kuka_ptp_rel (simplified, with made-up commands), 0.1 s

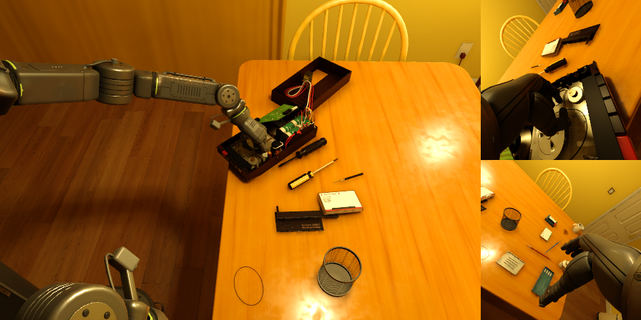R joints 119 41 -117 113 -110 64 -102, 540 -134 341, 0 0 -100, 100 0 0, 81, tips 13 -10 103, 18 89 104, 3 90 105, -11 90 102, -24 88 86. L joints 43 48 -49 41 101 -45 -58, 574 470 39, 0 0 -100, -91 41 0, 3, tips 15 -28 90, 15 -51 92, 5 -36 62, -8 -34 56, -18 -33 50. Torso joints 765. Camera 592 -207 808, -6 64 -77, 100 6 -2

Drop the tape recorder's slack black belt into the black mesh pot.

L: PTP_REL {A1 0.12, A2 -0.78, A3 0.35, A4 -1.48, A5 0.25, A6 -0.05, A7 -1.22}
L: GRIP(3.6)
